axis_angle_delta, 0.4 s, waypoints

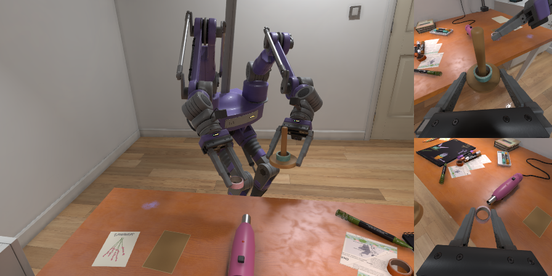R 604 -535 90, 78 -5 -62, -7 -100 0, 36. L 599 -352 84, 31 -81 -51, -94 -35 0, 79. Camera 1058 -891 464, -78 48 -40, 55 83 -7

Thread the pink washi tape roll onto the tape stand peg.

right position: -0.2 7.1 7.4; rotation: 0.01 -0.03 1.00 8.6; gripper: 2.9
left position: 0.0 0.0 0.0; rotation: -0.52 -0.59 0.61 0.1; gripper: 6.9
